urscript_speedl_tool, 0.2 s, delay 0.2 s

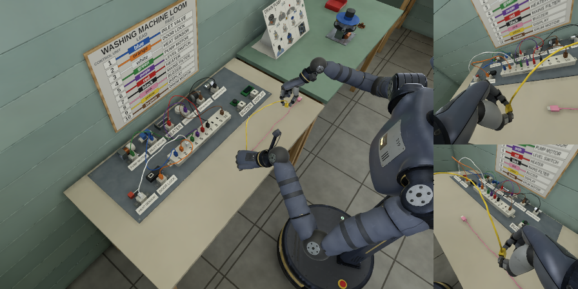R 366 1033 992, -2 92 -38, -96 9 26, 6, tips 16 32 123, 16 61 125, 7 45 63, -10 43 56, -22 42 51. L 140 1035 653, -1 97 24, 97 7 -23, 5, tips 15 -33 124, 15 -61 126, 7 -45 63, -10 -43 56, -22 -42 51. Base. Camera 1194, 2 81 58, 100 -3 0

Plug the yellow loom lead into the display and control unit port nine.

speedl(in_tool([0.000, 0.000, 0.000, 0.00, 0.00, 0.00]), a=5) # right
rq_move(255) # right
set_thumb([0.000, 0.000, 0.000]) # right
set_index([0.000, 0.000, 0.000]) # right
set_middle([0.000, 0.000, 0.000]) # right
set_ring([0.000, 0.000, 0.000]) # right
set_little([0.000, 0.000, 0.000]) # right
speedl(in_tool([0.000, 0.000, 0.000, 0.00, 0.00, 0.00]), a=5) # left
rq_move(255) # left
set_thumb([0.000, 0.000, 0.000]) # left
set_index([0.000, 0.000, 0.000]) # left
set_middle([0.000, 0.000, 0.000]) # left
set_ring([0.000, 0.000, 0.000]) # left
set_little([0.000, 0.000, 0.000]) # left
set_base([0.025, 0.000, -0.08])
